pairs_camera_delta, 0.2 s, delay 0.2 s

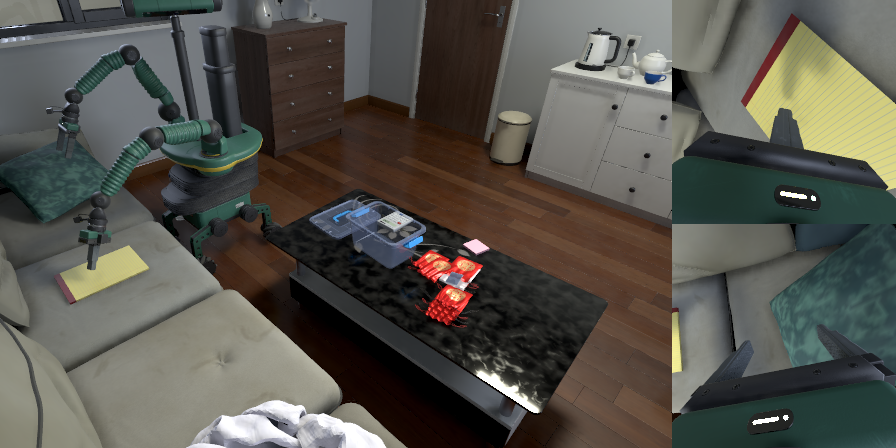R -1263 -335 1986, -32 92 23, -71 -39 59, 110. L -952 166 1667, -17 98 7, 28 -2 96, 0. Base. Camera 1238, 0 -83 -55

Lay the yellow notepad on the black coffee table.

R: position x=+0 y=+0 z=+0 | L: position x=-2 y=+15 z=+14 rotation rx=+2.1 ry=-0.4 rz=-1.1
